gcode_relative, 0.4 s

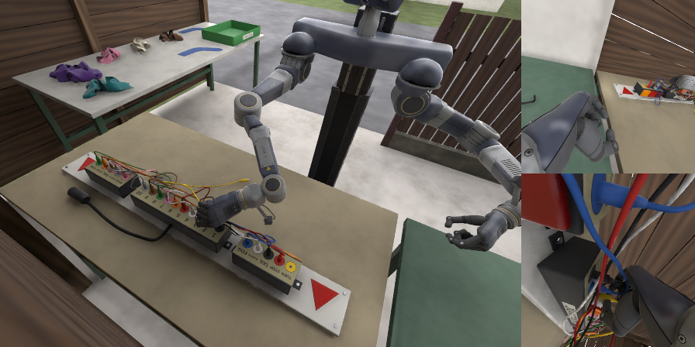R 689 -210 887, 3 -91 -42, 100 1 4, 2, tips 17 34 106, 18 56 108, 7 45 62, -10 43 56, -22 42 51. L 394 429 920, 8 -82 -57, -100 -9 0, 11, tips 17 -29 107, 17 -66 108, 7 -43 74, -10 -40 66, -21 -39 59. Base. Camera 996 136 1482, -64 -32 -70, -50 87 6

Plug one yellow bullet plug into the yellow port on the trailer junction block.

T1 G91 G1 X0.4 Y-3.4 Z-3.9 A0.0 B0.0 C0.0 S0.0
T1 M100 (thumb) 0.6 2.1 -1.1
T1 M100 (index) 0.9 -2.3 -1.5
T2 G91 G1 X0.0 Y0.0 Z0.0 A0.0 B0.0 C0.0 S11.0
